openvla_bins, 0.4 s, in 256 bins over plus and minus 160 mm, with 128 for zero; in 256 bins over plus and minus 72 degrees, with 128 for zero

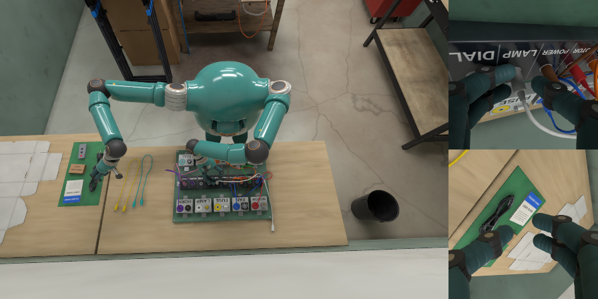R -556 119 964, -60 52 61, -44 43 -79, 18, tips 0 -18 146, 12 17 147, -12 17 147. L -39 154 1089, 42 71 57, 91 -36 -22, 17, tips 0 17 145, 12 -15 146, -12 -19 147. Base. Camera 1951, -1 -38 -93

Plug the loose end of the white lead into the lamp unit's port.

128 128 128 128 128 128 38 128 128 128 128 128 128 128 128 128 126 121 117 128 128 128 37 128 128 128 128 128 128 128 128 128 128 128 128
